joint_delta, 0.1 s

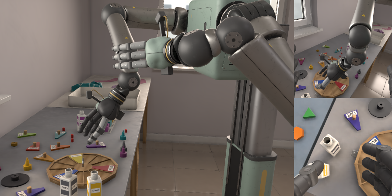R joints 95 1 -119 106 -63 -39 -85, 522 54 216, 58 10 -81, 17 -99 0, 55, tips 0 -37 145, 23 36 147, 0 36 147, -23 36 146. L joints -16 47 47 136 -69 38 158, 379 227 507, 33 -93 -16, -94 -34 4, 126, tips 0 76 145, 23 -74 147, 0 -74 147, -23 -74 147. Torso joints 889. Base. Camera 526 1053 585, -19 -95 -23, -98 19 4

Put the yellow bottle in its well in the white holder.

R496494499494500498502501t500499500i500500500m500500500r500500500 L500501499498500500499500 B500500500
